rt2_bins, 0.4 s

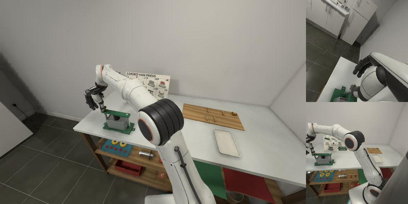R 605 498 168, 0 0 -100, 48 88 0, 42, tips 20 32 177, 34 95 178, 9 95 178, -14 57 94, -31 55 84. Base. Camera 28 154 625, 81 -4 -59, -5 -100 0

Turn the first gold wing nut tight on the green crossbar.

0 156 125 128 128 128 122 191 129 131 128 128 128 128 128 128 128 128 128 128 128 128 128 128 128 128
